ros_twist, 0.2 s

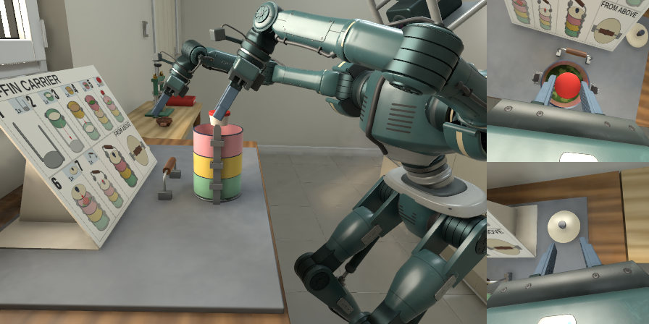R 634 -396 139, 56 -8 -82, -17 -99 -1, 45. L 542 -36 203, 46 -15 -87, -32 -95 0, 46. Base. Camera 754 647 349, -35 -87 -34, -93 36 4

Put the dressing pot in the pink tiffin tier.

right_twist: {linear: {x: 0.000, y: 0.000, z: 0.000}, angular: {x: 0.00, y: 0.00, z: 0.00}}
right_gripper: {position: 0.045}
left_twist: {linear: {x: 0.004, y: 0.002, z: -0.051}, angular: {x: 0.00, y: 0.00, z: -0.04}}
left_gripper: {position: 0.043}
cmd_vel: {linear: {x: 0.000, y: 0.000}, angular: {z: 0.00}}
